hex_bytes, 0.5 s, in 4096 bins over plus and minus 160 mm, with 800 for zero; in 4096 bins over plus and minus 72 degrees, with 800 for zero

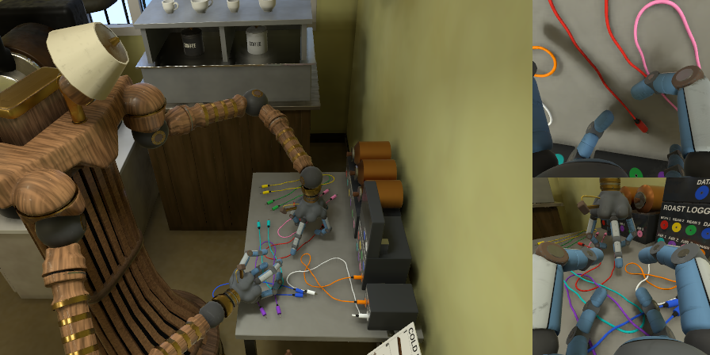R -39 1232 993, 68 6 74, 49 71 -51, 76, tips 0 -48 179, 47 0 179, 0 47 179, -47 0 178. L 119 1297 1212, 0 100 0, -85 0 53, 42, tips 0 31 162, 141 0 162, 0 -30 162, -142 0 161. Base. Camera 1328, -3 64 77, 100 5 0

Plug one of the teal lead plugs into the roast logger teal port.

8008008008008008009C98008008008008008008008008008008008007FC7FB6FA800800800C638007EB80380B8007F2800812807800800800800800800
